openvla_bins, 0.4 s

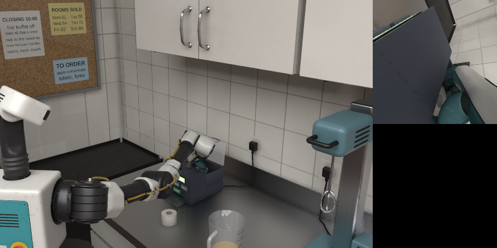R 67 216 1733, 36 74 57, -66 -24 71, 52, tips 16 14 124, 21 82 125, 3 80 125, -13 76 121, -28 77 109. Camera 840, 0 -95 -32

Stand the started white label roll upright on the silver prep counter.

126 91 114 128 128 128 99 128 128 128 128 128 128 128 128 128 128 128 128 128 128 128
